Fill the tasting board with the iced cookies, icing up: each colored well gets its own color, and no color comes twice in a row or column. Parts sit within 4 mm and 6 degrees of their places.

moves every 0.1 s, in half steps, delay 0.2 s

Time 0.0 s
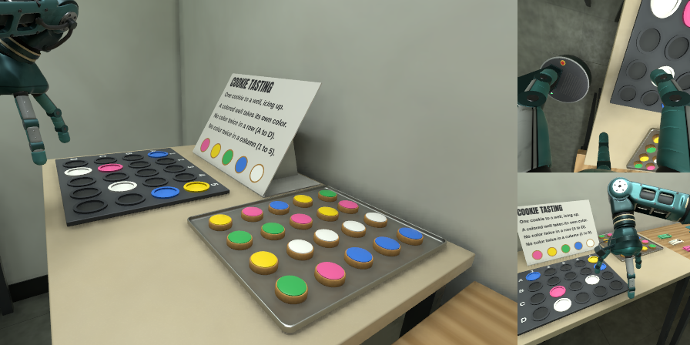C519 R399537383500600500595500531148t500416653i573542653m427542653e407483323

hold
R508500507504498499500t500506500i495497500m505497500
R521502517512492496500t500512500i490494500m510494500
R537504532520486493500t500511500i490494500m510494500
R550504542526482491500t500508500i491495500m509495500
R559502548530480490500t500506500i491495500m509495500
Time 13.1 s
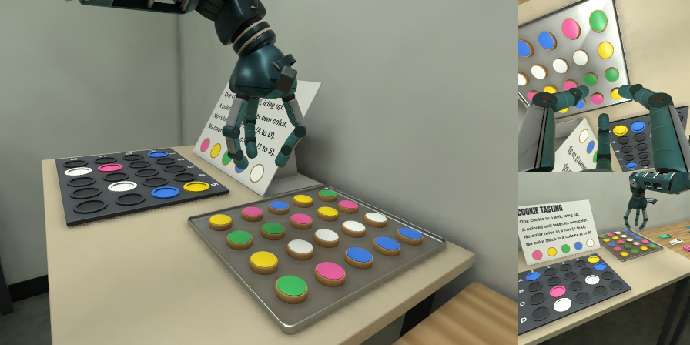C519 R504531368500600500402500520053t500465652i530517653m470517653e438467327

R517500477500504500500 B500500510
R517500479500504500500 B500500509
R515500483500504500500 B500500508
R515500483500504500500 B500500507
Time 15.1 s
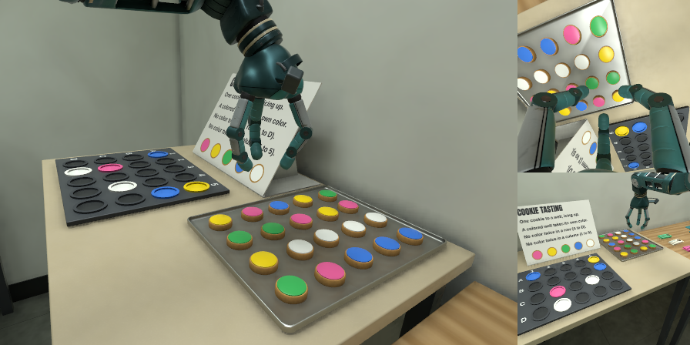C519 R506531365500600500402500522053t500465652i530517653m470517653e438470327

R497500480 B511500500
R496502478 B511500500
R496500475 B512500500
R494500472 B513500500
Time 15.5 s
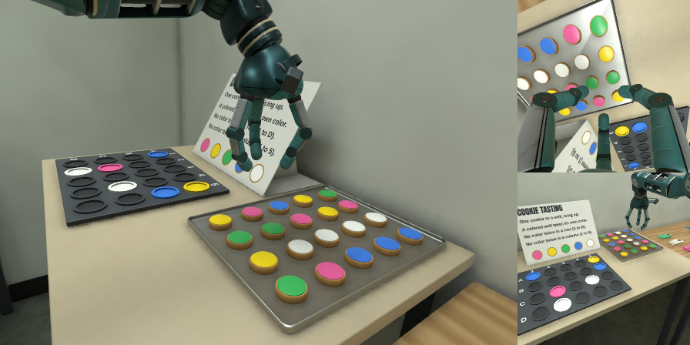C519 R506531365500600500402500522053t500465652i530517653m470517653e437474328

R494500472 B514500500
R494502472 B515500500
R495500471 B516500500
R496500468 B517500500
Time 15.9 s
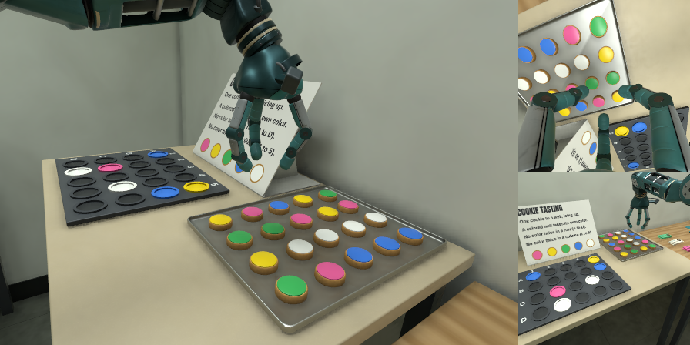C519 R506531365500600500402500522053t500465652i530517653m470517653e436479329

R493500468 B517500500
R493500465 B517500500
R493500465 B517500500
R493500465 B518500500
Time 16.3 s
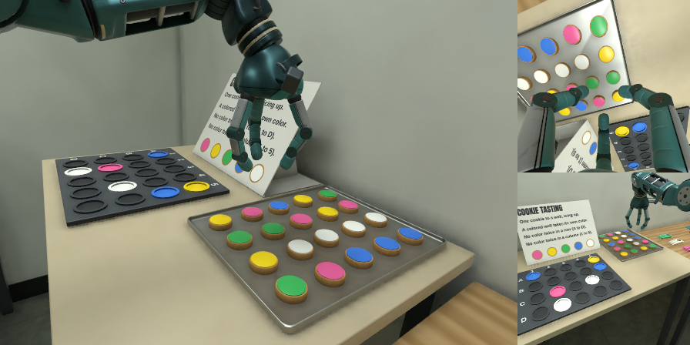C519 R506531365500600500402500522053t500465652i530517653m470517653e435483332

R493500465 B518500500
R493500465 B518500500
R493500465 B518500500
R493500465 B518500500
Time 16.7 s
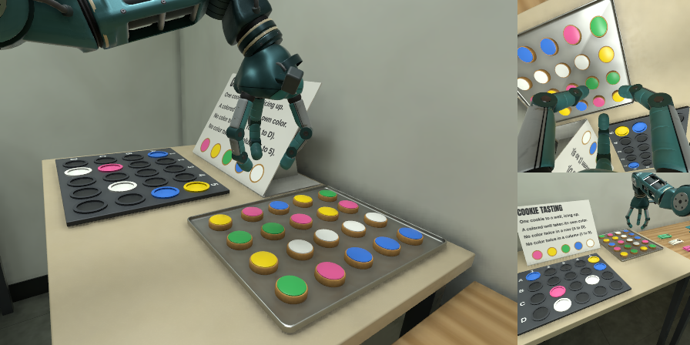C519 R506531365500600500402500522053t500465652i530517653m470517653e434487334

R492500463 B518500500
R492500463 B518500500
R493500465 B518500500
R495500466 B517500500
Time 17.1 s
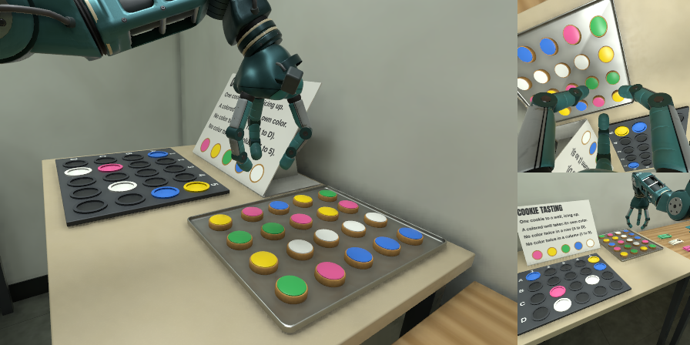C519 R506531365500600500402500522053t500465652i530517653m470517653e433490337

R495500466 B517500500
R495500466 B516500500
R494500469 B516500500
R494500469 B515500500
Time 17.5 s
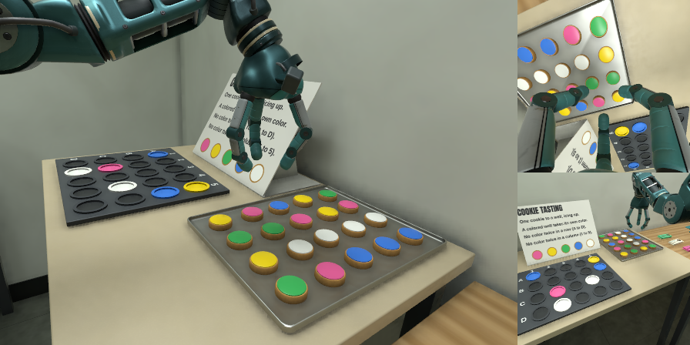C519 R506531365500600500402500522053t500465652i530517653m470517653e432493341

R494500472 B515500500
R495500474 B514500500
R496500475 B513500500
R496500475 B512500500
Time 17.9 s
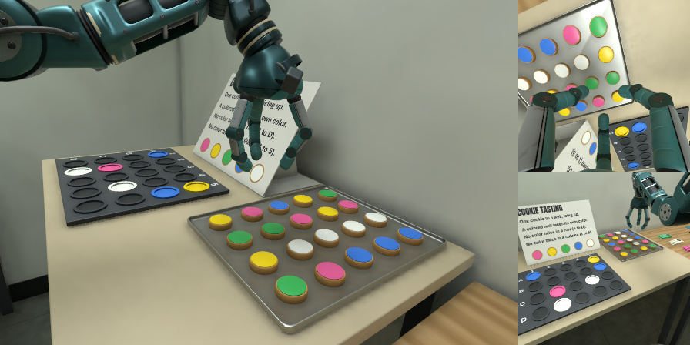C519 R506531365500600500402500522053t500465652i530517653m470517653e431494343

R496500478 B511500500
R496500478 B510500500
R497500482 B509500500
R496500485 B508500500
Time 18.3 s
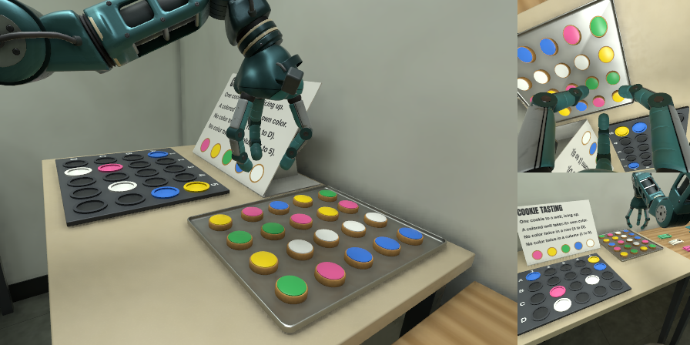C519 R506531365500600500402500522053t500465652i530517653m470517653e431495346

R497498487 B507500500
R497500487 B506500500
R497500490 B505500500
R498500494
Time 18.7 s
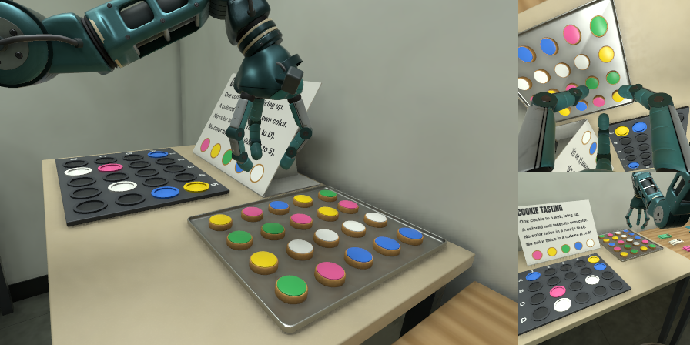C519 R506531365500600500402500522053t500465652i530517653m470517653e431496347

R499500496 B502500500
hold
R501500502
R499500506 B500500498
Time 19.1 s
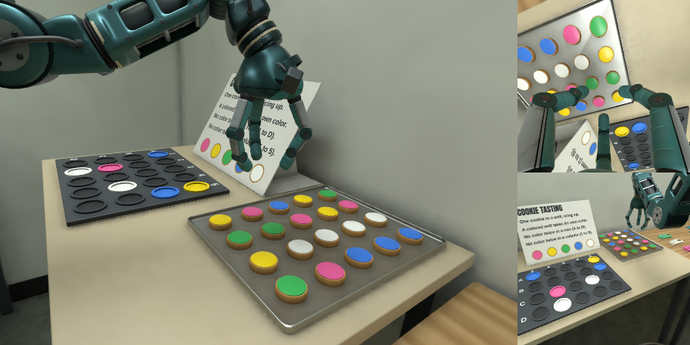C519 R506531365500600500402500522053t500465652i530517653m470517653e431496348

R499498506 B500500496
R498500504499498498500 B500500494
R498500504 B500500493
R495500506500498500500 B500500492
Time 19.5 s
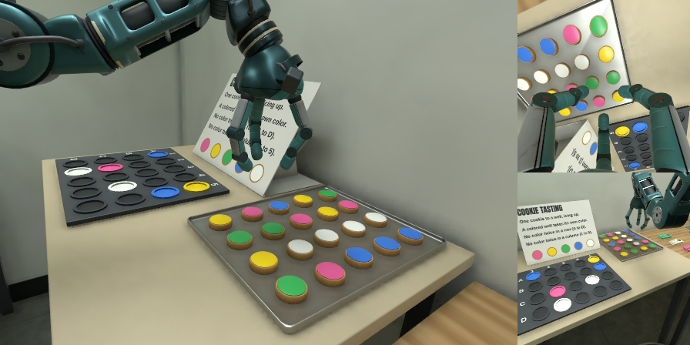C519 R506531365500600500403500522053t500465652i530517653m470517653e431496348

R496498511500498500500 B500500490
R495500514500496500500 B500500488
R495500514500496500500 B500500487
R492500516500496500500 B500500486
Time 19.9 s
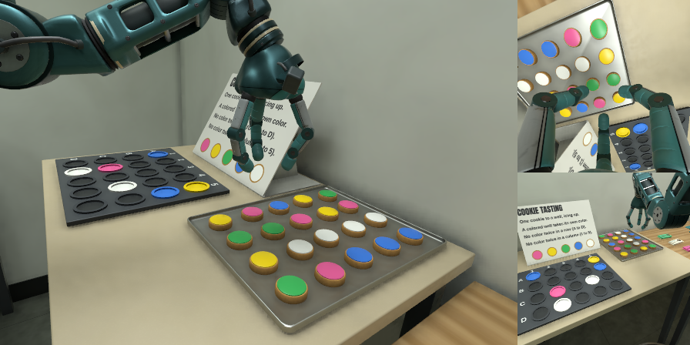C519 R507531364500600500403500523053t500465652i530517653m470517653e431497347

R490500520500496500500 B500500485
R490500523500494500500 B500500483
R491500524500494500500 B500500482
R489500526501494502500 B500500481
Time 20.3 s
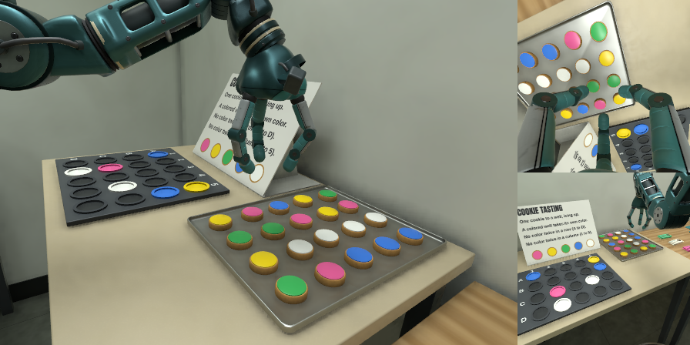C519 R507531363500600500403500524053t500465652i530517653m470517653e431497347

R488500527501494502500 B500500480
R487500530500492500500 B500500479
R487500533500492500500 B500500478
R485500534500492500500 B500500477
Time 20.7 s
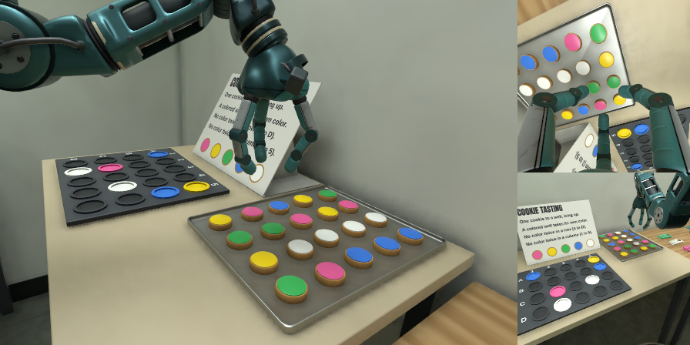C519 R508531362500600500403500525053t500465652i530517653m470517653e432497346

R485500534500492500500 B500500476
R484500535500490500500 B500500475
R483500538500490500500 B500500475
R485500539500490500500 B500500475
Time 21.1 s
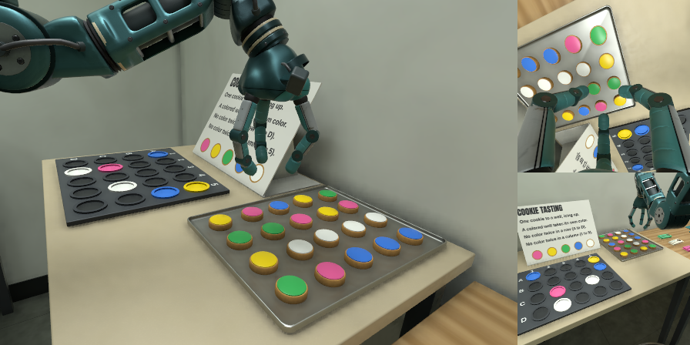C519 R508531361500600500403500525053t500465652i530517653m470517653e433497346

R485500539500490500500 B500500474
R483500541501490502500 B500500474
R483500541503490500500 B500500474
R483500543502490499500 B500500474
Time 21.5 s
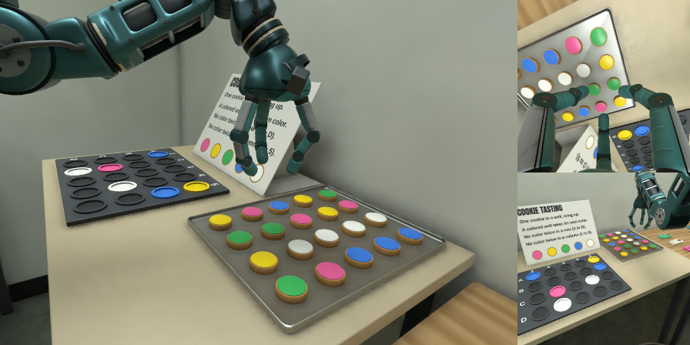C519 R508531360500600499403500526053t500465652i530517653m470517653e433498345

R483500543500490500500 B500500473
R484498542500490500500 B500500474
R483500541500490500500 B500500474
R482500542500490500500 B500500475
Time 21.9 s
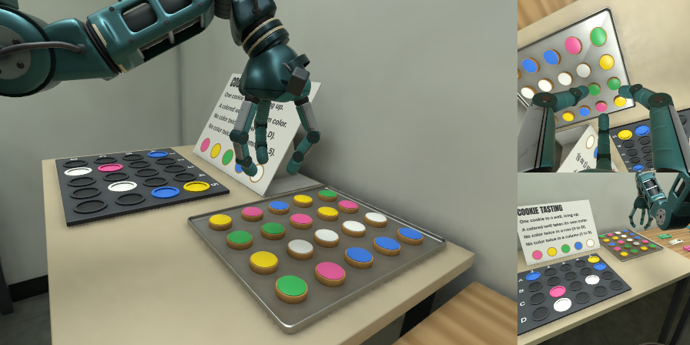C519 R508531361500600500403500526053t500465652i530517653m470517653e434498344

R482500542501490502500 B500500475
R483500541501490502500 B500500475
R485500539500490500500 B500500476
R485500539500490500500 B500500477
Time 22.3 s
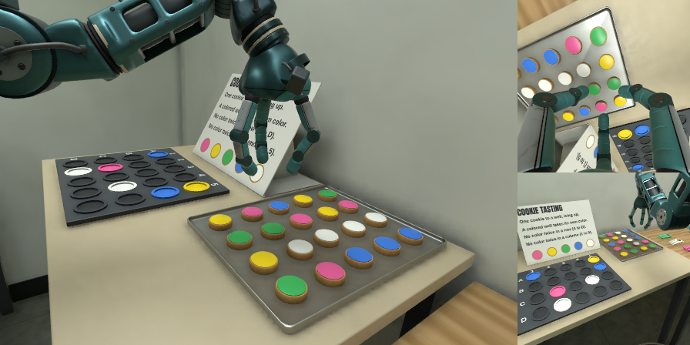C519 R508531361500600500403500526053t500465652i530517653m470517653e434499344

R485500539500490500500 B500500478
R483500538500490500500 B500500478
R485500537500492500500 B500500479
R487500535500492500500 B500500481
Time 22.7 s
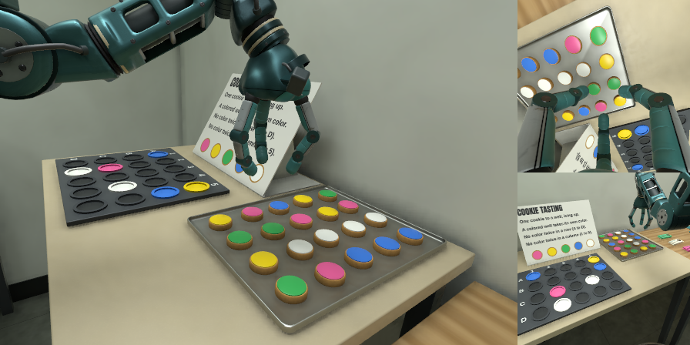C519 R508531361500600500403500525053t500465652i530517653m470517653e434499343

R487500533500492500500 B500500482
R487500533500492500500 B500500483
R487500530503492500500 B500500484
R488500527503492500500 B500500485
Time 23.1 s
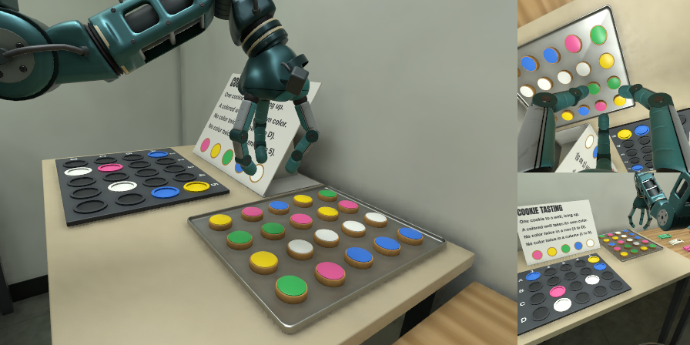C519 R508531362500600499403500525053t500465652i530517653m470517653e434499343

R489500526500494500500 B500500487
R491500524500494500500 B500500488
R490500523500494500500 B500500490
R490500520 B500500491
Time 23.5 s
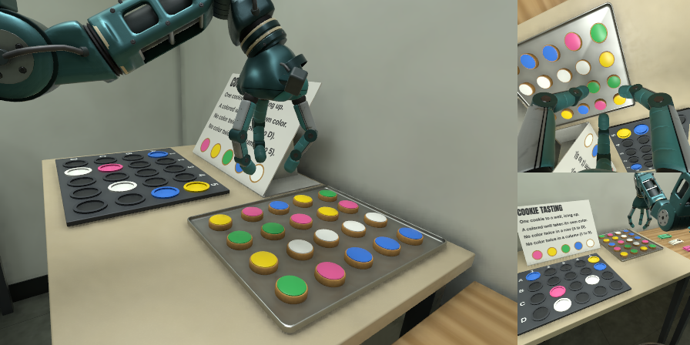C519 R507531363500600500403500524053t500465652i530517653m470517653e434499343

R493500518500496500500 B500500493
R494500515 B500500494
R494500512500496500500 B500500496
R494500509
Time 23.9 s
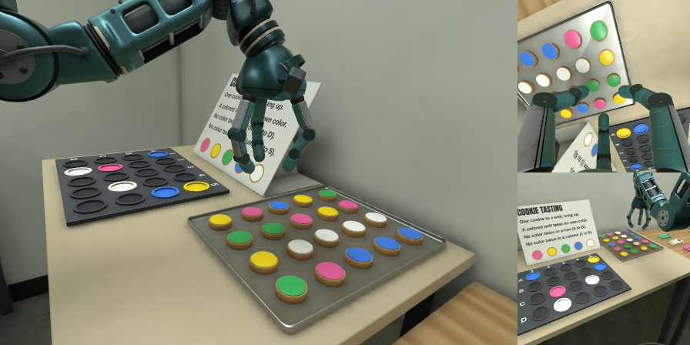C519 R507531364500600500403500523053t500465652i530517653m470517653e434499343

R496500508
R498500507
R499500506500498500500
R500498503
